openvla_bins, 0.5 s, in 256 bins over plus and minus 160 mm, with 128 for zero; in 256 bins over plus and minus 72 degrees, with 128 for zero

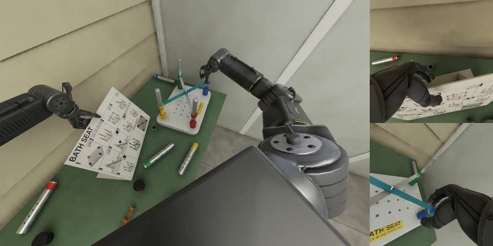R 116 -263 741, 4 52 85, -34 -79 50, 37, tips 13 14 105, 20 64 106, 5 64 105, -9 34 55, -18 33 50. L -414 -17 565, 44 14 89, 83 -44 -34, 40, tips 13 -13 104, 20 -65 105, 5 -66 105, -8 -34 55, -17 -33 53. Base. Camera 708, 0 -57 -82

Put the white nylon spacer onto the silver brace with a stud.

128 128 128 128 128 128 116 128 128 128 128 128 128 128 128 128 128 128 128 128 128 128 111 122 92 128 128 128 127 128 128 128 128 128 128 128 128 128 128 129 128 128 128 127 128 128 128
